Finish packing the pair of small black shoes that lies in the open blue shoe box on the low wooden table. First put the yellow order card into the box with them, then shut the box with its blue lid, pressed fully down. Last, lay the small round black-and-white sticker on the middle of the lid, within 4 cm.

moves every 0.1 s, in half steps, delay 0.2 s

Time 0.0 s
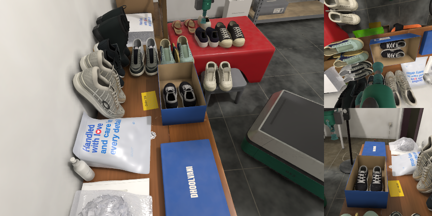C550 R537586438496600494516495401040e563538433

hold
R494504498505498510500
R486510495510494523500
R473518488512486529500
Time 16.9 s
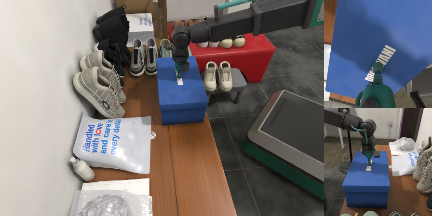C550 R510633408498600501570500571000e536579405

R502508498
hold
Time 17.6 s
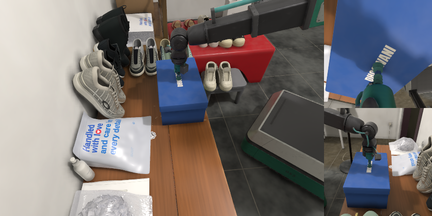C550 R510635408500600500570500571000e535581406

R500522500
R500522500
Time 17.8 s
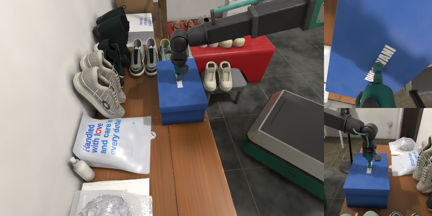C550 R511638408500600500570500571000e535583406

R500524500
R500528500
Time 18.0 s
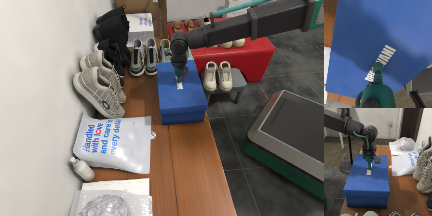C550 R511640408500600500570500571000e535585406

R500532500
R500528500
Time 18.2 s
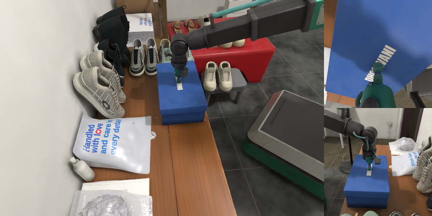C550 R511641408500600500570500571000e534586406

R500520500
R500512500
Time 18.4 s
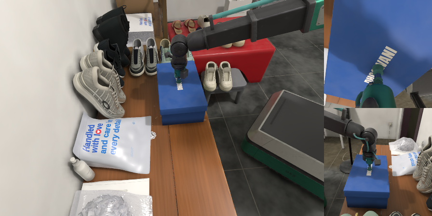C550 R511642408500600500570500571000e534587406

R500504500
R500494500
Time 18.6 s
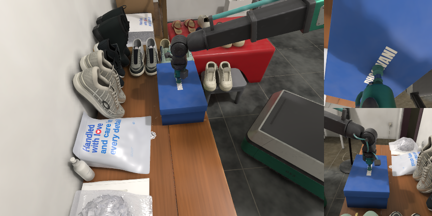C550 R511642408500600500570500571000e534587406

R500488500
R500488500
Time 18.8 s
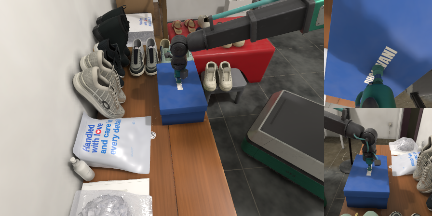C550 R511642408500600500570500571000e535586406

hold
hold
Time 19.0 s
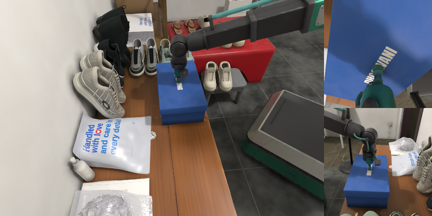C550 R510641408500600500570500571000e535585406

R500498500
R500502500
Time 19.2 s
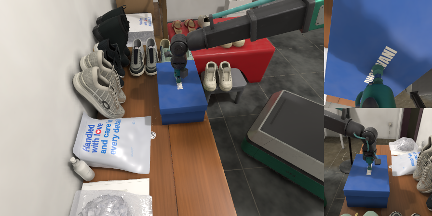C550 R510641408500600500570500571000e535585406

R500506500
R500506500500500500530
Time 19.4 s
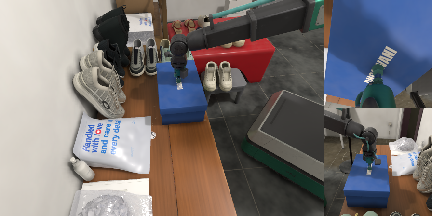C550 R510641408500600500570500571000e534586406

hold
hold
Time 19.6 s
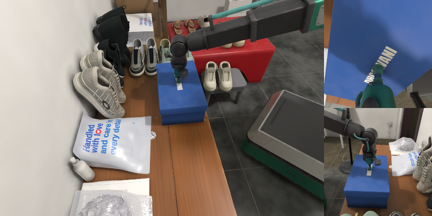C550 R510642408500600500570500571000e534586406

hold
R500506500
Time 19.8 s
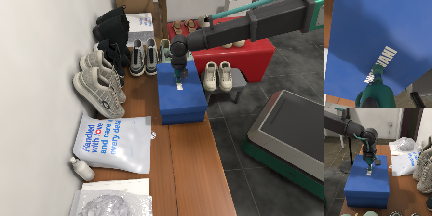C550 R510642408500600500570500571040e534586406

hold
hold
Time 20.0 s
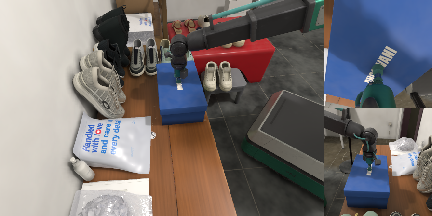C550 R510642408500600500570500571040e534586406

hold
R500490498501500516500
R498476494502498532500
